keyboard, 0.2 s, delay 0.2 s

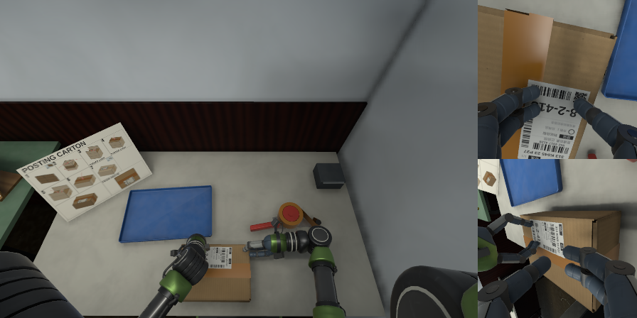R 38 838 195, -74 67 -2, 67 74 0, 14, tips 0 -16 146, 12 15 147, -12 16 147. L -139 897 187, 0 100 1, -10 -1 99, 38, tips 0 28 146, 12 -28 147, -12 -27 147. Base. Head 0 55. Camera 1019, 0 82 57, 100 0 0

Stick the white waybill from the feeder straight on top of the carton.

R> a1 w2 L> x8 thumb 0 -5 -2 index 0 2 -1 middle 0 5 -1
